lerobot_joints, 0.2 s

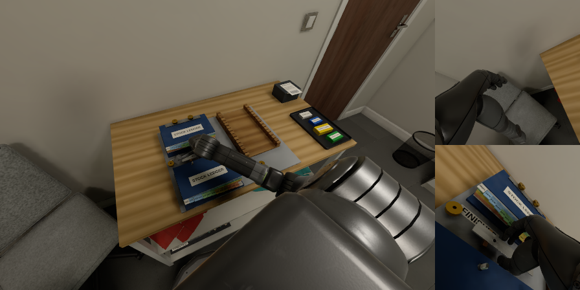R joints 12 29 -23 104 0 -71 38, 480 -272 34, 8 -12 -99, 98 -18 10, 29, tips 15 25 124, 23 69 125, 6 69 125, -10 40 66, -21 39 60. L joints 86 34 -50 97 58 -106 47, 525 173 441, 0 0 -100, -100 0 0, 96, tips 15 12 123, 21 -106 124, 4 -106 125, -13 -107 122, -28 -104 102. Torso joints 375. Base. Head -38 50. Camera 54 -48 662, 50 -40 -77, -62 -79 0
{"right_j1.pos": 11.6, "right_j2.pos": 28.5, "right_j3.pos": -23.3, "right_j4.pos": 103.7, "right_j5.pos": 0.3, "right_j6.pos": -70.6, "right_j7.pos": 38.3, "right_grip.pos": 31, "right_thumb_x.pos": 14.8, "right_thumb_y.pos": 24.6, "right_thumb_z.pos": 124.0, "right_index_x.pos": 23.4, "right_index_y.pos": 68.9, "right_index_z.pos": 125.2, "right_middle_x.pos": 6.4, "right_middle_y.pos": 69.1, "right_middle_z.pos": 125.1, "right_ring_x.pos": -10.1, "right_ring_y.pos": 40.1, "right_ring_z.pos": 66.1, "right_little_x.pos": -21.5, "right_little_y.pos": 38.8, "right_little_z.pos": 59.5, "left_j1.pos": 86.4, "left_j2.pos": 33.6, "left_j3.pos": -50.1, "left_j4.pos": 97.0, "left_j5.pos": 57.6, "left_j6.pos": -105.9, "left_j7.pos": 46.9, "left_grip.pos": 100, "left_thumb_x.pos": 15.1, "left_thumb_y.pos": 12.0, "left_thumb_z.pos": 123.1, "left_index_x.pos": 21.1, "left_index_y.pos": -105.7, "left_index_z.pos": 124.2, "left_middle_x.pos": 4.0, "left_middle_y.pos": -106.2, "left_middle_z.pos": 125.3, "left_ring_x.pos": -12.5, "left_ring_y.pos": -106.9, "left_ring_z.pos": 121.5, "left_little_x.pos": -28.1, "left_little_y.pos": -104.4, "left_little_z.pos": 102.2, "t1.pos": 374.6, "forward.pos": 0.0, "left.pos": 0.0, "turn_left.pos": 0.0, "pan.pos": -38.1, "tilt.pos": 50.0}

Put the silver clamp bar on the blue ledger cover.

{"right_j1.pos": 11.6, "right_j2.pos": 28.6, "right_j3.pos": -22.7, "right_j4.pos": 103.6, "right_j5.pos": 1.6, "right_j6.pos": -70.9, "right_j7.pos": 38.3, "right_grip.pos": 26, "right_thumb_x.pos": 15.8, "right_thumb_y.pos": 28.6, "right_thumb_z.pos": 124.0, "right_index_x.pos": 23.4, "right_index_y.pos": 66.9, "right_index_z.pos": 125.2, "right_middle_x.pos": 6.4, "right_middle_y.pos": 67.1, "right_middle_z.pos": 125.1, "right_ring_x.pos": -10.2, "right_ring_y.pos": 40.2, "right_ring_z.pos": 65.7, "right_little_x.pos": -20.8, "right_little_y.pos": 38.7, "right_little_z.pos": 59.1, "left_j1.pos": 86.4, "left_j2.pos": 33.6, "left_j3.pos": -50.1, "left_j4.pos": 97.0, "left_j5.pos": 57.6, "left_j6.pos": -105.9, "left_j7.pos": 46.9, "left_grip.pos": 100, "left_thumb_x.pos": 15.1, "left_thumb_y.pos": 12.0, "left_thumb_z.pos": 123.1, "left_index_x.pos": 21.1, "left_index_y.pos": -105.7, "left_index_z.pos": 124.2, "left_middle_x.pos": 4.0, "left_middle_y.pos": -106.2, "left_middle_z.pos": 125.3, "left_ring_x.pos": -12.5, "left_ring_y.pos": -106.9, "left_ring_z.pos": 121.5, "left_little_x.pos": -28.1, "left_little_y.pos": -104.4, "left_little_z.pos": 102.2, "t1.pos": 374.6, "forward.pos": 0.0, "left.pos": -0.2, "turn_left.pos": 0.0, "pan.pos": -38.0, "tilt.pos": 50.0}
